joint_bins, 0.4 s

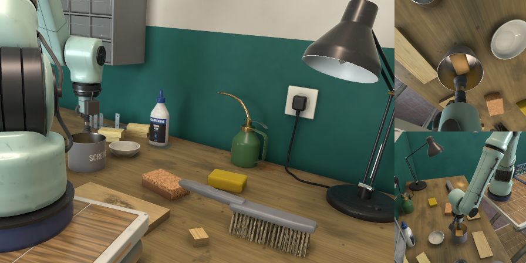R joints -43 33 -17 122 21 27 -49, 667 84 97, 1 0 -100, 85 -53 0, 40. Camera -117 -438 385, 92 26 -28, 30 -95 8

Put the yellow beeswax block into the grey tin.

97 82 101 150 110 133 146 255
